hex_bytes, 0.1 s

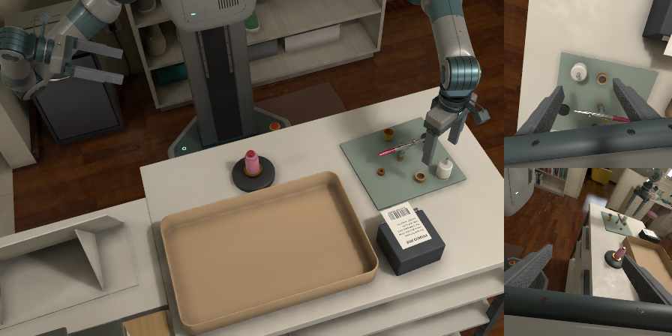R -433 1034 1139, 90 44 9, 20 -22 -95, 128. L 385 1190 932, 0 100 -1, -77 -1 -64, 90. Base. Camera 2189, -6 80 60, 100 8 0

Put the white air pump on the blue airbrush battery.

80080080080080080000081B7E182580A7F27DE4CE800800800
